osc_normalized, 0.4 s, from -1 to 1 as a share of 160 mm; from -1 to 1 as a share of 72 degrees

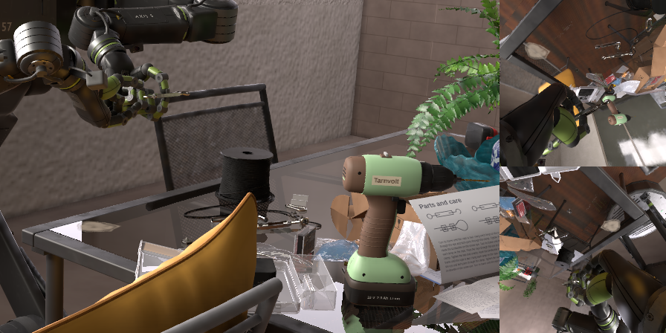R 461 -67 249, 2 100 9, -18 10 -98, 12, tips 15 28 124, 16 66 125, 6 43 74, -10 40 66, -21 39 60. L 467 8 241, 100 2 3, -4 13 99, 0, tips 17 -36 107, 19 -53 108, 6 -45 62, -10 -43 56, -22 -41 51. Camera 1436 -1062 481, -57 78 -24, 80 60 7

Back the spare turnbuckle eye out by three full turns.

[-0.004, 0.115, -0.028, 0.003, -0.010, 0.004, 0.75, 0.000, 0.000, 0.000, 0.000, 0.000, 0.000, 0.000, 0.000, 0.000, 0.000, 0.000, 0.000, 0.000, 0.000, 0.000, 0.000, 0.000, 0.000, 0.000, 0.000, 0.000, 0.99, 0.000, 0.000, 0.000, 0.000, 0.000, 0.000, 0.000, 0.000, 0.000, 0.000, 0.000, 0.000, 0.000, 0.000, 0.000]
